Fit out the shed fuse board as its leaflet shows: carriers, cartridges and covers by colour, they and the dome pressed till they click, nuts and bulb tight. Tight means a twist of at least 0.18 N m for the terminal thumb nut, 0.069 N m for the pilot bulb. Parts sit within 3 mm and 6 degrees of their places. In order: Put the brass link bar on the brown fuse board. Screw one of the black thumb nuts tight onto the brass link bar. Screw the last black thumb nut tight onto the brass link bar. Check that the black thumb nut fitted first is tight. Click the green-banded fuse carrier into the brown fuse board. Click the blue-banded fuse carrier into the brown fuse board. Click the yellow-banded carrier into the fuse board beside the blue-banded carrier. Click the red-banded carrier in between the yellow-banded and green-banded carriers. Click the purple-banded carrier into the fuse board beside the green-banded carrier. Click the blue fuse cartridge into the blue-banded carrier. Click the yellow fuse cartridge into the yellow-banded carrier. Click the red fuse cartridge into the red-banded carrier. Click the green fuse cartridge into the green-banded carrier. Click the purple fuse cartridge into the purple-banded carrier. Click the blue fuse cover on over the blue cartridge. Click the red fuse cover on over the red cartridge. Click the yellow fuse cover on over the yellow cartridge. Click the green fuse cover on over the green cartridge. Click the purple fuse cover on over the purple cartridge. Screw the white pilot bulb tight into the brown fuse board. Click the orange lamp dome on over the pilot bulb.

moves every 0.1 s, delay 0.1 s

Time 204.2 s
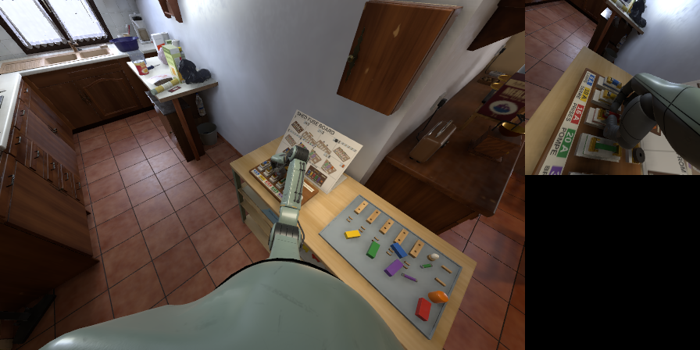C549 R517688409500600500456500590000t522541629i526566631m508554576r486552567e516650303

R501502498
R503502499
R502503501
R500502502
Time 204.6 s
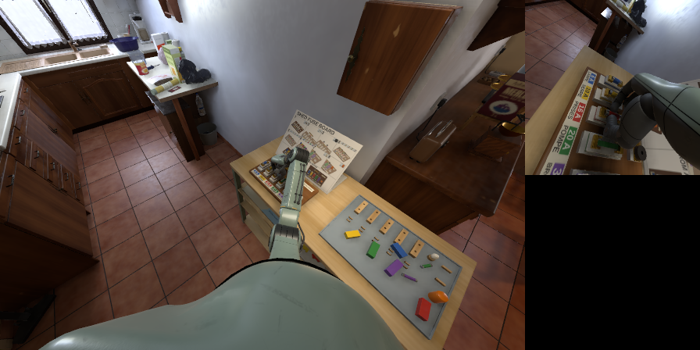C549 R518689409500600500456500590000t523541629i526566631m508554576r486552567e516650302

R499501502
R499502503
R499504502
R500505500
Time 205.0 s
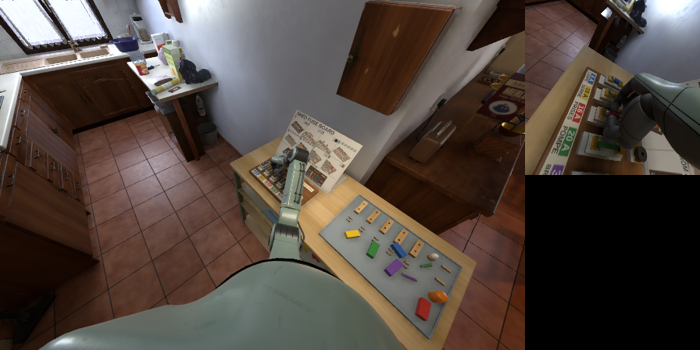C549 R517689409500600500456500590000t523540629i526565630m508554576r486552567e516650303

R500505500
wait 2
R501503500t500502499i500498499
R501502499t500499500i500499500
R501502499i500501500
